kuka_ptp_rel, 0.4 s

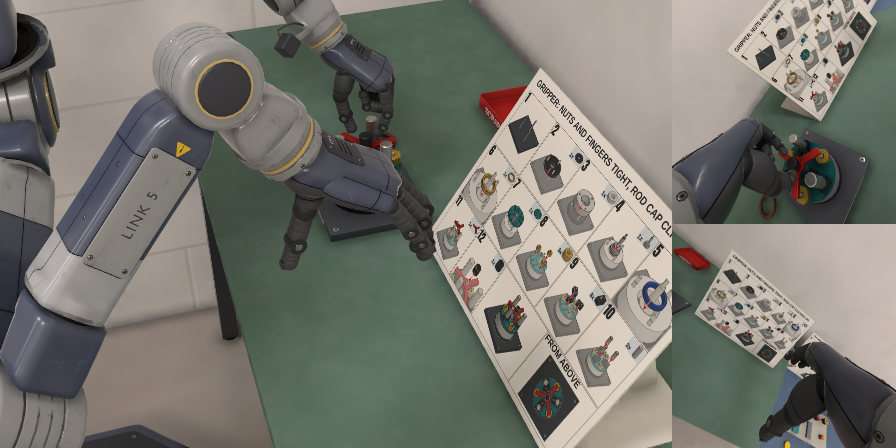R joints 90 72 -49 118 78 -99 15, 375 -380 327, 0 0 -100, 100 0 0, 96, tips 15 -12 123, 21 106 124, 4 106 125, -13 107 122, -28 104 102. L joints 36 91 -110 95 63 -40 45, 534 82 135, 0 0 -100, -87 50 0, 13, tips 15 -27 124, 15 -67 125, 7 -44 70, -10 -40 61, -21 -40 55. Torso joints 652. Base. Camera 199 -974 865, 20 74 -64, 96 -28 -2

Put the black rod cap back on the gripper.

L: PTP_REL {A1 0.13, A2 0.15, A3 0.11, A4 0.09, A5 0.26, A6 -0.05, A7 -0.19}
L: GRIP(6.7)
L: SET_thumb({thumb_x -0.2, thumb_y -4.7, thumb_z 0.0})
L: SET_index({index_x 0.1, index_y 3.6, index_z 0.1})
L: SET_middle({middle_x 0.1, middle_y 1.1, middle_z 2.2})
L: SET_ring({ring_x 0.1, ring_y 0.3, ring_z 4.0})
L: SET_little({little_x -0.3, little_y 0.2, little_z 1.3})
